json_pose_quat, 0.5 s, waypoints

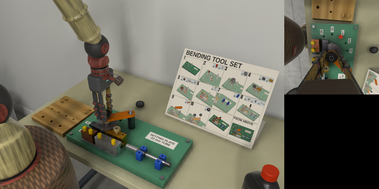R 408 78 128, 0 0 -100, 93 36 0, 39. Base. Camera -3 -655 754, 53 65 -55, 76 -65 -3
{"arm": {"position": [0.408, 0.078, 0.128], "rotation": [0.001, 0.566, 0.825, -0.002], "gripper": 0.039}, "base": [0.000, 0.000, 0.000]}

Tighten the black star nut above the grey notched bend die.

{"arm": {"position": [0.407, 0.078, 0.128], "rotation": [0.000, 0.917, 0.399, -0.002], "gripper": 0.030}}
